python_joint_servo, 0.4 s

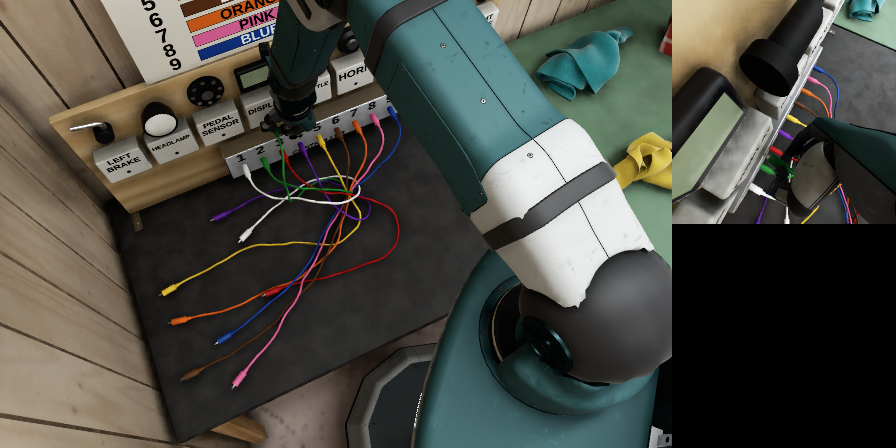R joints 34 66 88 11 111, 566 -314 177, 65 24 -72, -53 -55 -65, 0, tips 18 35 105, 19 56 108, 6 45 63. Torso joints 935. Base. Camera 188 181 990, 21 -39 -90, -92 -39 -4
arm.servo_j([0.599, 1.152, 1.543, 0.195, 1.935])
arm.gripper.move(0.000)
arm.move_thumb(0.018, 0.035, 0.105)
arm.move_index(0.019, 0.056, 0.108)
arm.move_middle(0.006, 0.045, 0.063)
torso.move(0.935)
base.move(0.000, 0.000, 0.000)

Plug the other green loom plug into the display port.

arm.servo_j([0.601, 1.171, 1.524, 0.169, 1.915])
arm.move_thumb(0.018, 0.042, 0.101)
arm.move_index(0.020, 0.049, 0.104)
